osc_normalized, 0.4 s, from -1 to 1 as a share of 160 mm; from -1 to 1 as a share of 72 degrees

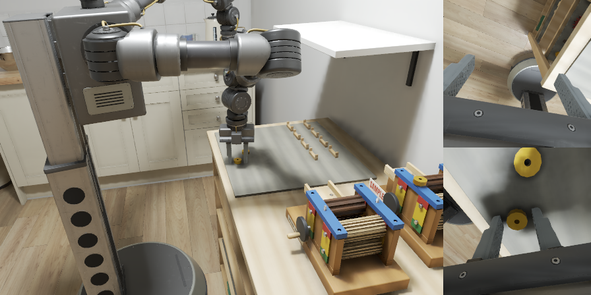R 407 -141 27, 0 0 -100, 91 -40 0, 41. L 551 310 220, 0 0 -100, 0 -100 0, 110. Base. Camera 68 -1049 575, 27 85 -46, 95 -32 -5

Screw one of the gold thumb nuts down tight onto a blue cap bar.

[0.001, 0.001, -0.007, 0.000, 0.000, 0.000, 0.99, 0.000, 0.000, 0.000, 0.000, 0.000, 0.000, -1.00, 0.000, 0.000, 0.000]
